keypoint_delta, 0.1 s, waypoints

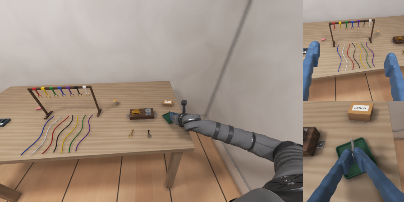R 141 580 580, -21 58 79, 97 2 24, 2. L -610 144 81, 7 38 92, 98 15 -14, 124. Camera 1439, 0 62 78, 100 0 0

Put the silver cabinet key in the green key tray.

R500500503505501499496500498 L500500500500500500500500500
